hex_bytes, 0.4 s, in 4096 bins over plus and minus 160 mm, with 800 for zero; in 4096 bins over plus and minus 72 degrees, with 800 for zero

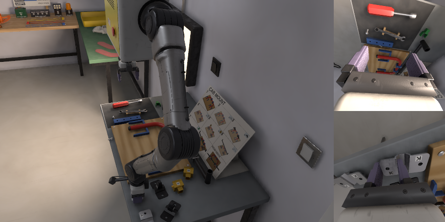R -72 970 714, 0 100 0, -19 0 98, 38. L -182 770 1384, 5 99 -13, 94 0 35, 94. Base. Camera 993, 3 58 81, 100 -6 0

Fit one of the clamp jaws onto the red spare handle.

8028017CD800800800B7D800800800800800800000800800800
